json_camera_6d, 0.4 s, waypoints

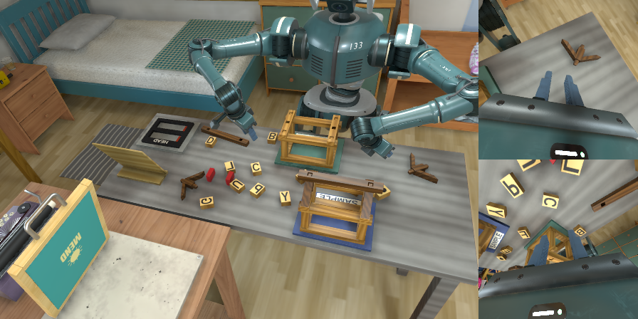R 37 -91 1241, 36 51 78, -59 -52 62, 39. L 497 -30 1196, 63 27 72, 49 59 -65, 26. Base. Camera 1001, -12 -70 -70
{"right": {"position": [0.037, -0.091, 1.241], "rotation": [-0.722, 0.682, -0.115, -0.590, -0.520, 0.618], "gripper": 0.039}, "left": {"position": [0.497, -0.030, 1.196], "rotation": [0.601, -0.763, -0.238, 0.487, 0.586, -0.647], "gripper": 0.026}, "base": [0.000, 0.000, 0.000]}

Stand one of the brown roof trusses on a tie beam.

{"right": {"position": [0.038, -0.090, 1.242], "rotation": [-0.722, 0.683, -0.115, -0.590, -0.520, 0.617], "gripper": 0.039}, "left": {"position": [0.563, 0.027, 1.219], "rotation": [0.588, -0.694, -0.415, 0.295, 0.662, -0.689], "gripper": 0.026}, "base": [0.000, 0.000, 0.000]}
